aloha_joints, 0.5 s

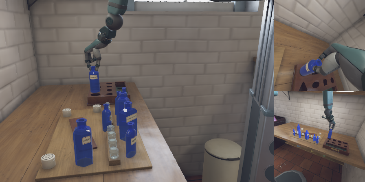R joints 10 70 93 -20 0, 635 -91 973, 0 0 -100, 98 -18 0, 9, tips 16 30 124, 16 62 125, 7 44 63. Torso joints 947. Camera 145 840 1159, 28 -92 -28, -96 -29 0
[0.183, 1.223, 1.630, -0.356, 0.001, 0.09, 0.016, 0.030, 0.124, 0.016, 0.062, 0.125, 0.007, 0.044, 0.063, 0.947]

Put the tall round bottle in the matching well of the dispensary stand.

[0.195, 1.230, 1.620, -0.354, 0.001, 0.00, 0.016, 0.040, 0.121, 0.017, 0.052, 0.122, 0.006, 0.044, 0.063, 0.947]
